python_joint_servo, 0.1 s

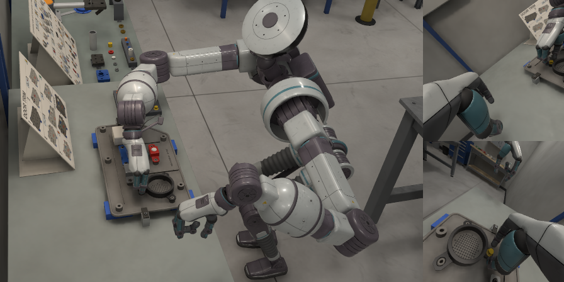R joints 118 2 -76 84 88 -66 -12, 652 345 76, -1 0 -100, -4 100 0, 12, tips 20 35 153, 24 82 155, 8 54 91. L joints -6 72 74 110 86 -85 2, 518 665 194, 1 -1 -100, -100 2 -1, 29, tips 22 -24 153, 22 -93 155, 9 -54 92. Torso joints 281. Base. Camera 717 1616 1348, -17 -75 -64, -98 14 10
right.servo_j([2.061, 0.030, -1.334, 1.473, 1.543, -1.154, -0.216])
right.gripper.move(0.012)
right.move_thumb(0.020, 0.035, 0.153)
right.move_index(0.024, 0.082, 0.155)
right.move_middle(0.008, 0.054, 0.091)
left.servo_j([-0.108, 1.255, 1.298, 1.925, 1.507, -1.491, 0.035])
left.gripper.move(0.029)
left.move_thumb(0.022, -0.024, 0.153)
left.move_index(0.022, -0.093, 0.155)
left.move_middle(0.009, -0.054, 0.092)
torso.move(0.281)
base.move(0.000, 0.000, 0.000)

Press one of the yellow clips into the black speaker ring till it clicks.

right.servo_j([2.059, 0.031, -1.335, 1.481, 1.539, -1.153, -0.209])
right.move_index(0.023, 0.082, 0.155)
right.move_middle(0.009, 0.054, 0.093)
left.move_thumb(0.021, -0.024, 0.153)
left.move_index(0.022, -0.092, 0.154)
left.move_middle(0.009, -0.054, 0.093)
